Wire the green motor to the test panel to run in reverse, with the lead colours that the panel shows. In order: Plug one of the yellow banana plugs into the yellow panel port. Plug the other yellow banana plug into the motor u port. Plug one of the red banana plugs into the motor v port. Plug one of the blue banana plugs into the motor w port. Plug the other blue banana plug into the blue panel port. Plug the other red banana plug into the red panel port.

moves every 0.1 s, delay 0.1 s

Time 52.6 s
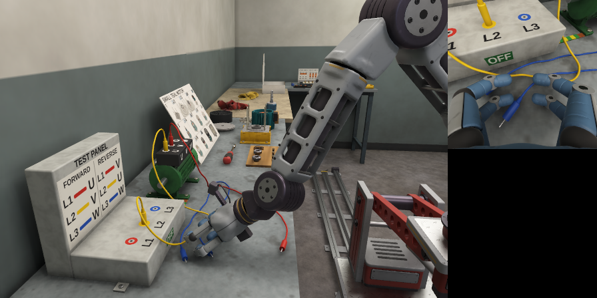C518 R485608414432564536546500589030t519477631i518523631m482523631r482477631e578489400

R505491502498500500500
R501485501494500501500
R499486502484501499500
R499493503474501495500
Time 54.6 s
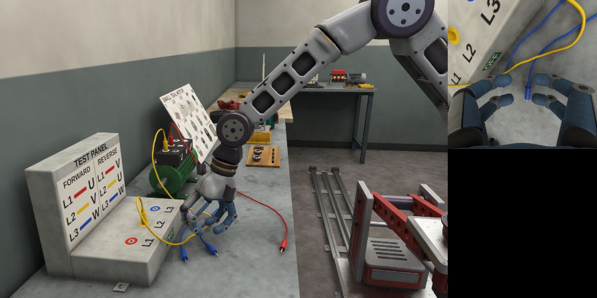C518 R488602413473596491579527555030t519477631i518523631m482523631r482477631e581485415

R501503498506508480500
R501505498506505486500
R501508498504503492500
R501506500501501496500
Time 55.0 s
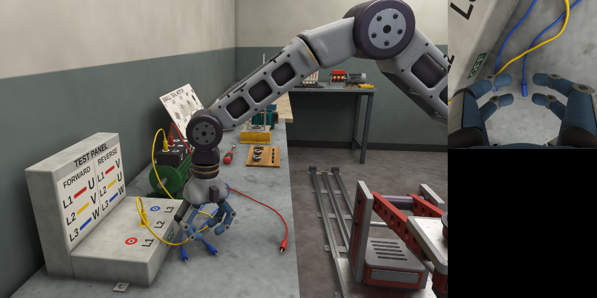C518 R489603412498600500588502548030t519477631i518523631m482523631r482477631e572494412

R500503500
R500500500500500500500
hold
hold
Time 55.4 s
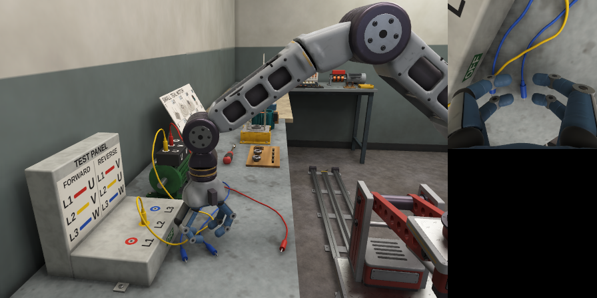C518 R489605412500600500588500547030t519477631i518523631m482523631r482477631e571496412

R500507500500498500500t500503500i500499500m500499500r500501500
R500514500500496500500t500506500i500496500m500496500r500505500
R500517500500496500500t500506500i500495500m500495500r500506500
R501515500500497500500i500495500m500495500r500506500
